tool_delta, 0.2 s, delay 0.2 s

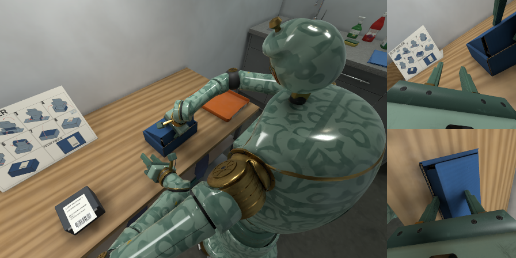R -100 636 565, -32 89 31, -64 -45 62, 61. L -181 626 405, -65 18 73, 61 70 37, 40. Base. Camera 1551, 1 74 67, 100 -1 0

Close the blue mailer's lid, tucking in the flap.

R501478490534500500549 L492494500496500534500 B500500500
